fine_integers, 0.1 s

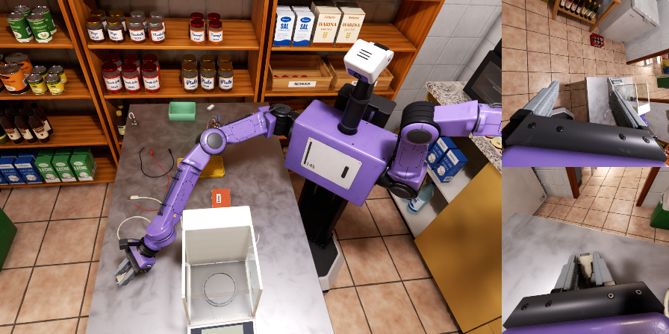R 786 -378 21, 72 -25 -65, -33 -94 0, 30. L 247 480 531, 66 -6 -75, 41 -81 43, 94. Base. Camera 939 132 1049, -59 -32 -74, -56 83 8
78579,-37809,2104,26931,-4622,12450,2979,24651,48017,53059,25838,8085,9490,9400,0,0,0

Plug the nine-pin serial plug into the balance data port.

78332,-38072,3885,26981,-4510,12470,2009,24648,48020,53059,25837,8084,9492,9400,6,0,3
